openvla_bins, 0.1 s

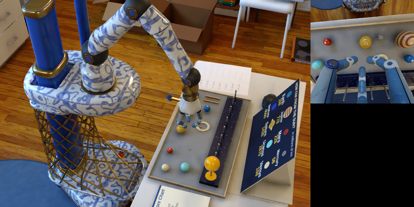R 142 82 1772, 3 72 69, 81 -43 41, 24, tips 0 -21 146, 17 10 145, -17 10 145. Camera 1378, -3 -72 -69

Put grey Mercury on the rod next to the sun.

123 123 142 128 129 128 58 128 128 128 128 128 128 128 128 128
